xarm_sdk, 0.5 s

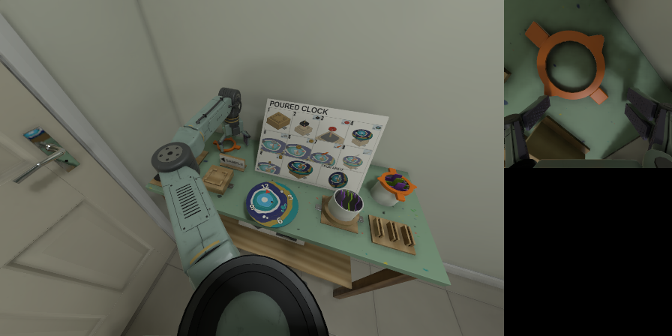R 876 95 21, 0 0 -100, 46 -89 0, 116. Base. Camera 235 1 561, 68 1 -74, 1 -100 0
arm.set_servo_cartesian([876.3, 95.2, 20.7, -179.9, 0.2, 27.6])
arm.set_gripper_position(824)
base.move(0.0, 0.0, 0.0)

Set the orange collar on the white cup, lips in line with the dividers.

arm.set_servo_cartesian([887.5, 111.5, 22.2, -179.9, 0.2, 27.3])
